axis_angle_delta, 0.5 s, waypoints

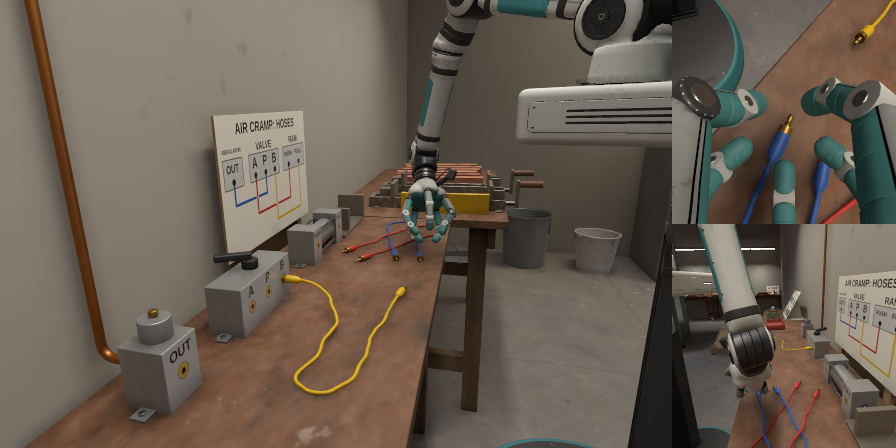R 424 -60 69, -37 63 -68, 93 30 -23, 49, tips 0 -33 146, 32 -10 147, 19 26 147, -19 26 146, -31 -10 147. Base. Camera -12 891 380, 58 -77 -27, -80 -60 -4

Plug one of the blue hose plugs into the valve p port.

position: 1.1 2.3 -3.3; rotation: -0.76 -0.65 -0.01 0.5; gripper: 4.9; thumb: 0.0 0.0 0.0; index: 0.0 0.0 0.0; middle: 0.0 0.0 0.0; ring: 0.0 0.0 0.0; little: 0.1 0.0 0.0
base: 0.0 0.0 0.0
